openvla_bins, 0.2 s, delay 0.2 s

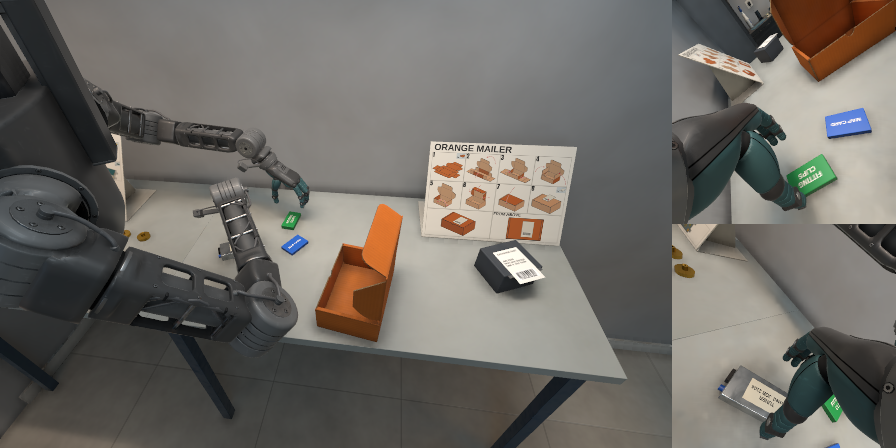R -301 18 1008, 3 76 65, -31 -61 73, 89, tips 15 -5 124, 21 99 125, 4 99 125, -12 99 122. L -154 -74 1107, 3 75 66, -97 -14 20, 77, tips 15 -1 125, 21 -93 126, 4 -93 125, -13 -93 122. Base. Camera 1607, -2 -75 -66

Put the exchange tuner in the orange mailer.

129 141 139 128 127 127 236 128 128 128 128 128 128 128 128 128 128 128 128 128 141 138 128 128 128 205 128 128 128 128 128 128 128 128 128 128 128 128 128 128 128
